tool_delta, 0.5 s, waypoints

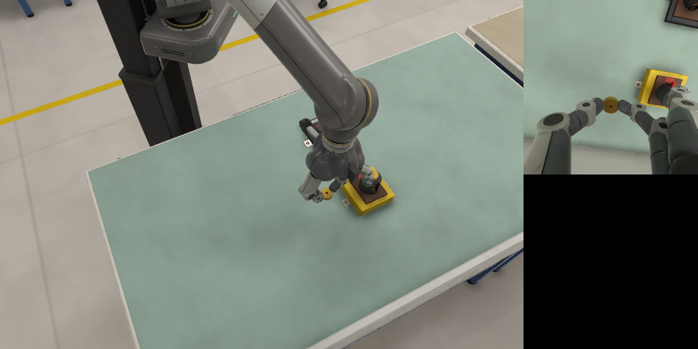R 126 775 461, 0 100 -1, 84 1 54, 20, tips 0 -23 175, 30 102 174, 0 20 177, -30 94 176. Base. Camera 912, -2 84 55, 100 3 0

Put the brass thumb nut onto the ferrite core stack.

R578563509500500430485t500514495i500506496m500479492r500500500
